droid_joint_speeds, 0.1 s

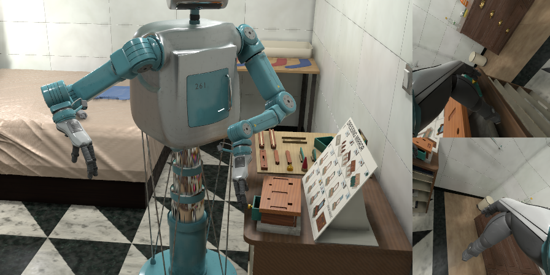R joints -46 31 74 124 79 -81 -23, 189 -541 239, -1 1 -100, 100 -1 -1, 96, tips 15 -12 123, 21 106 124, 4 106 125. L joints 42 12 -84 97 7 -66 33, 380 -60 50, 20 16 -97, -62 78 0, 96, tips 15 12 123, 21 -106 124, 5 -106 125. Torso joints 398. Base. Camera 1348 -1089 832, -70 61 -38, 66 75 1

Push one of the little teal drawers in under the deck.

[0.00, 0.00, 0.00, 0.00, 0.00, 0.00, 0.00, 0.00, 0.000, 0.000, 0.000, 0.000, 0.000, 0.000, 0.000, 0.000, 0.000, 0.08, 0.12, 0.07, -0.06, 0.15, 0.15, -0.12, 0.00, 0.000, 0.000, 0.000, 0.000, 0.000, 0.000, -0.004, -0.009, 0.000, 0.000, 0.000, 0.000, 0.00]
